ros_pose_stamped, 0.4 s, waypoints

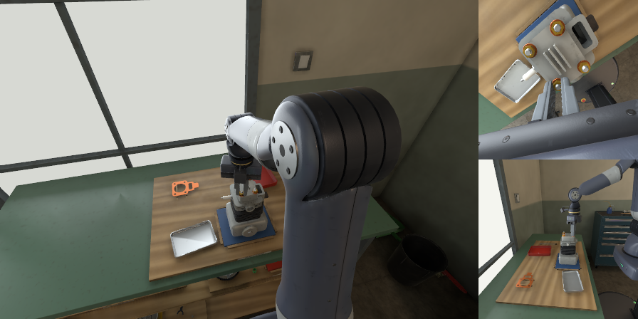R 468 16 233, -1 -1 -100, -34 -94 1, 12. Base. Camera 23 133 758, 73 -18 -65, -24 -97 0
pose: {position: {x: 0.4678, y: 0.0160, z: 0.2334}, orientation: {x: 0.985, y: -0.172, z: -0.004, w: 0.004}}
gripper: {position: 0.0120}
base: {forward: 0.0000, left: 0.0000, turn_left: 0.000}

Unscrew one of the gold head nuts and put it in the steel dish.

pose: {position: {x: 0.4673, y: 0.0166, z: 0.2358}, orientation: {x: 0.875, y: -0.485, z: -0.005, w: 0.007}}
gripper: {position: 0.0270}
